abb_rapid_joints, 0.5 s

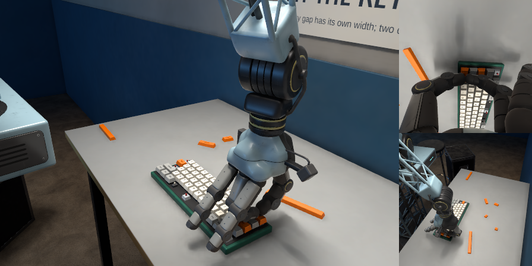R joints 75 43 43 126 -57 33 -161, 457 -321 37, 0 1 -100, -99 13 0, 0, tips 0 -12 158, 30 122 160, 0 9 161, -30 124 158. Torso joints 562. Camera 46 -631 437, 59 69 -42, 76 -65 1
MoveAbsJ [75.3,43.1,43.3,126.2,-57.0,33.4,-161.3], vmax, fine, tool0;
g_MoveTo 0.0;
Set_thumb [0.0,-11.8,158.4];
Set_index [30.3,121.8,159.6];
Set_middle [0.0,8.9,160.7];
Set_ring [-30.3,123.7,157.9];
Set_torso [561.7];

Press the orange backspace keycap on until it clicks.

MoveAbsJ [74.2,44.0,41.8,126.0,-58.4,32.5,-160.2], vmax, fine, tool0;
Set_thumb [0.0,0.8,149.8];
Set_index [30.3,112.8,166.3];
Set_middle [0.0,-12.1,146.0];
Set_ring [-30.3,112.9,166.6];
